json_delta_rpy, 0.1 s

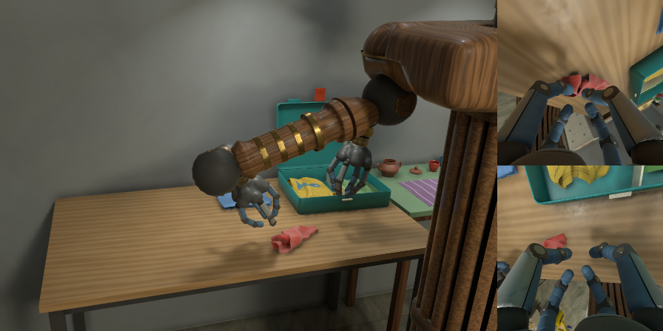R 526 86 155, 0 23 -97, -82 -56 -13, 33, tips 0 -35 179, 38 0 179, 0 17 179, -33 0 179. L 477 397 110, 6 -52 -85, 99 12 0, 32, tips 0 17 179, 30 0 179, 0 -34 179, -27 0 179. Base. Camera -897 902 872, 89 -28 -37, -29 -96 3

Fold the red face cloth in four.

{"right": {"position": {"x": -2.7, "y": 3.5, "z": -3.5}, "rotation": {"roll": 0.2, "pitch": 0.2, "yaw": -1.1}, "grip": 0.16}, "left": {"position": {"x": -0.7, "y": 5.8, "z": -4.4}, "rotation": {"roll": -1.0, "pitch": 0.5, "yaw": 1.6}, "grip": 0.17}}
